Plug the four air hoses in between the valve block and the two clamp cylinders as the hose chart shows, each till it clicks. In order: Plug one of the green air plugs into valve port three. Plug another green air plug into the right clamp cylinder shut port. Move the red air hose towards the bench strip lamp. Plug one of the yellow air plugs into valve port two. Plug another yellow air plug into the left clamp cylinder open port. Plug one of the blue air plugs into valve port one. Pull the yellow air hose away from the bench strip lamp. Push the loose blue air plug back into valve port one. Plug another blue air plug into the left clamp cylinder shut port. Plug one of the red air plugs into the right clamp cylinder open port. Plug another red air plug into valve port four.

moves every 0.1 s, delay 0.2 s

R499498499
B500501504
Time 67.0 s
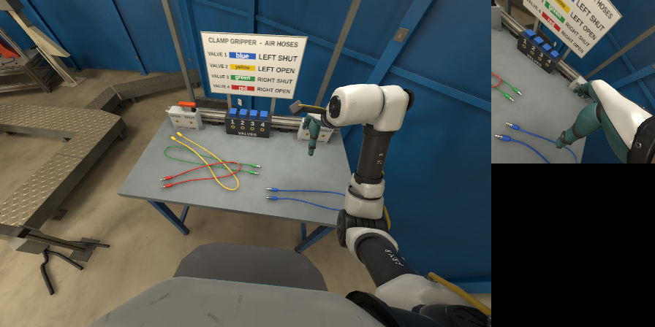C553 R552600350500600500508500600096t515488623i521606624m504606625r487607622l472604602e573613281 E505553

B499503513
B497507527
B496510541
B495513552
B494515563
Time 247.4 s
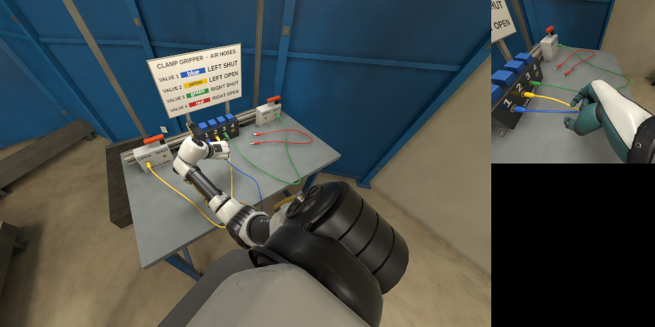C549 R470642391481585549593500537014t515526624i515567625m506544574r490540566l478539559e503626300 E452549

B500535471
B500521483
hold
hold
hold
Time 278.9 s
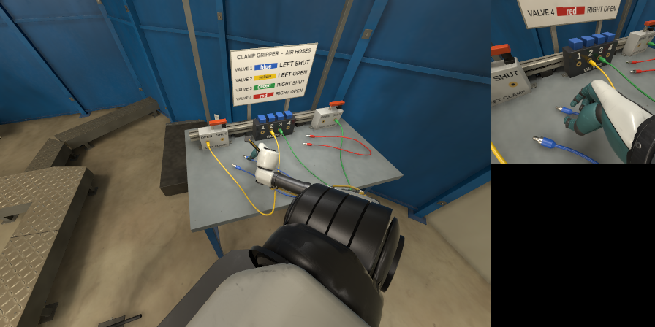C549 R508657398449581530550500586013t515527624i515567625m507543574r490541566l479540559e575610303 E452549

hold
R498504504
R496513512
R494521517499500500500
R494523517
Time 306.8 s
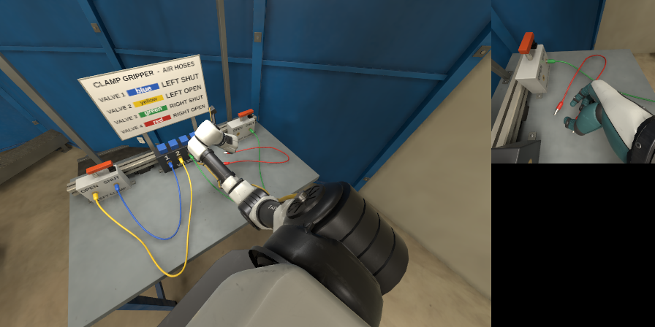C549 R477643401467582546594526522014t515527624i515568626m506544574r490541566l478539560e510622309 E452549

hold
R501499499504495500500
R501499498508489500500
R503501498512483500500
R505502500513480499500
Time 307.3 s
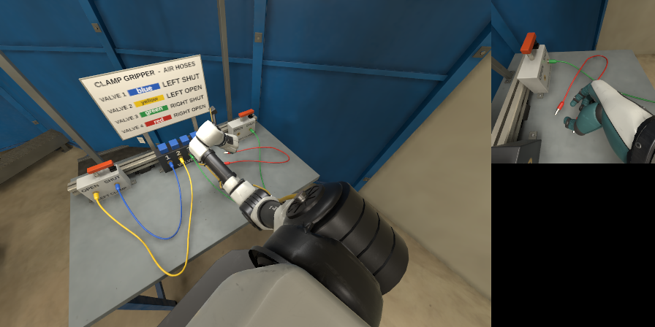C549 R478643402465581547593525526014t515527624i515568626m506544574r490541566l478539560e512622309 E452549

R507504501513480498500
R506504501512482498500
R505503501510484498500
R504504501508485498500
R506505504508482497500
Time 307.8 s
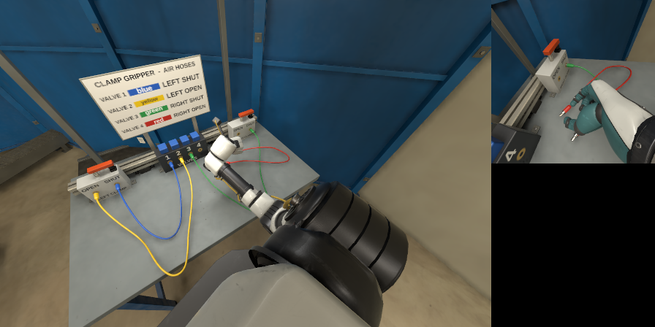C549 R479644403453573550582515555014t515527624i515567626m506544574r490541566l478539560e527627302 E452549

R507507505509478495500
R508507507508475494500
R507506507505476494500
R505504507503479495500
R503504506501483496500
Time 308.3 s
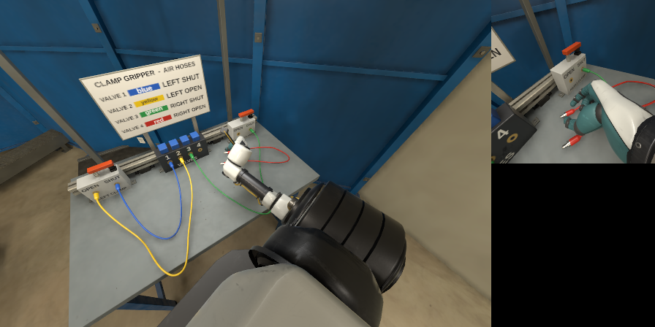C549 R482648405441570540556500583014t515527624i515567626m506544574r490541566l478539560e543626301 E452549

R503505507500482495500
R504507509499478494500
R506509511498475493500
R507510512497474493500
R507510511497476494500
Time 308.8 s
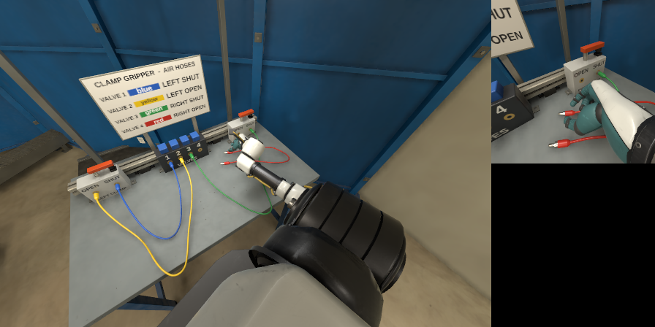C549 R484652408437575519525496597014t515527624i515567626m506544574r490541566l478539560e554620307 E452549

R505508509497480495500
R503505504497487497500
hold
R500498499500499499500
R499498498
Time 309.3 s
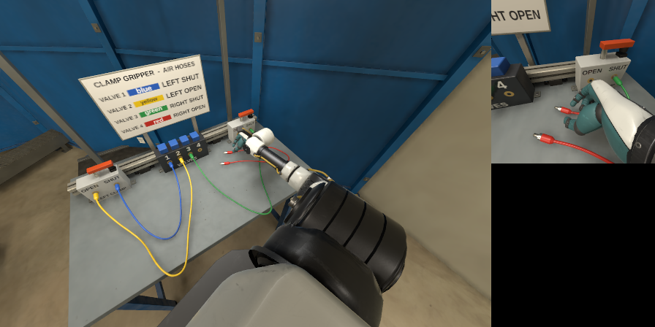C549 R487657412441580495493500600014t515527624i515567626m506544574r490541566l478539560e555612317 E452549

hold
hold
R493508504
R487517509
R483523511500501500500
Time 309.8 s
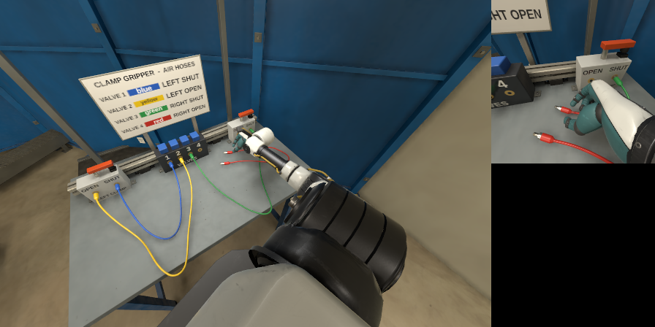C549 R486657412441581496493500600014t515527624i515567626m506544574r490541566l478539560e555612317 E452549

R485522510
R490519505
R496514501
R500508498
hold
